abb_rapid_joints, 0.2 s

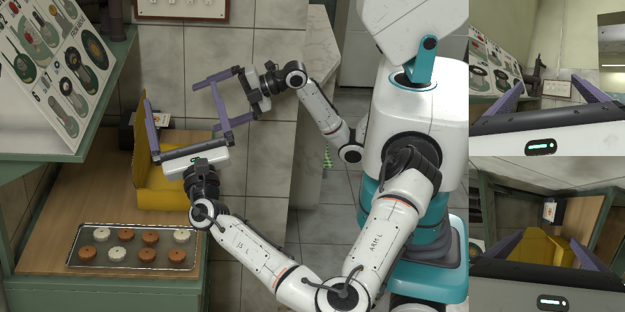R joints 21 10 -9 126 14 -79 94, 584 -164 166, 88 24 -42, -41 -11 -91, 128. L joints 36 71 -38 110 35 36 65, 518 210 396, 47 -71 52, -88 -41 24, 128. Torso joints 359. Base. Camera 133 1212 964, 22 -81 -55, -96 -28 3
T_ROB_R: MoveAbsJ [20.9,9.7,-8.8,126.0,14.5,-78.9,93.9], vmax, fine, tool0;
T_ROB_R: g_MoveTo 128.0;
T_ROB_L: MoveAbsJ [36.0,70.9,-37.7,109.7,35.5,35.8,64.7], vmax, fine, tool0;
T_ROB_L: g_MoveTo 128.0;
Set_torso [359.2];
Set_base [0.0,0.0,0.0];

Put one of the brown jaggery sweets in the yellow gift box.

T_ROB_R: MoveAbsJ [20.9,9.7,-8.8,126.0,14.6,-78.9,93.9], vmax, fine, tool0;
T_ROB_L: MoveAbsJ [39.9,72.9,-48.6,112.8,43.8,26.7,63.9], vmax, fine, tool0;
Set_base [-0.2,0.0,0.0];
